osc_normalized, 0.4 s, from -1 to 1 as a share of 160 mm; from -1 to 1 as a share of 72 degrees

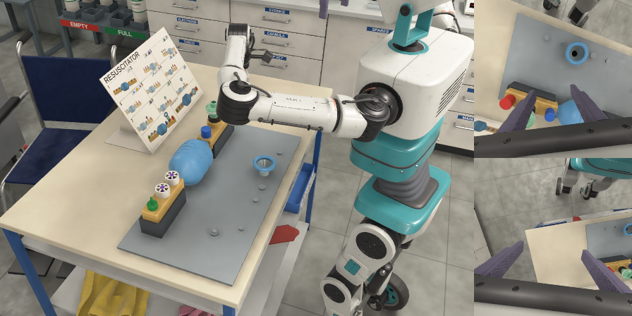R 406 -211 403, 0 0 -100, 0 100 0, 128. L 463 217 189, 1 0 -100, -72 69 -1, 76. Base. Camera -293 1119 984, 50 -59 -64, -77 -64 -1

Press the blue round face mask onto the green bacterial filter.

[0.000, 0.000, 0.000, 0.000, 0.000, 0.000, -1.00, -0.474, 0.042, -0.349, 0.000, 0.000, 0.000, -0.37, 0.000, 0.000, 0.000]
